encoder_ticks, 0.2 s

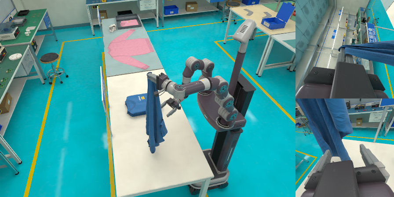R joints -18 8 45 123 -7 -67 1, 468 -31 360, 86 40 -32, 42 -91 0, 93. L joints 11 24 -9 73 -90 -67 2, 589 84 805, 56 -83 1, 1 0 -100, 7. Torso joints 849. Base. Camera 780 1105 1536, -12 -74 -66, -98 20 -4
1844,2136,2557,3446,1969,1286,2055,93,2175,2326,1944,2874,1020,1283,2067,7,849,0,0,2048

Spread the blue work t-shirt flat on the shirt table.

1836,2132,2554,3448,1982,1292,2054,93,2172,2323,1945,2878,1022,1290,2064,6,849,0,0,2048
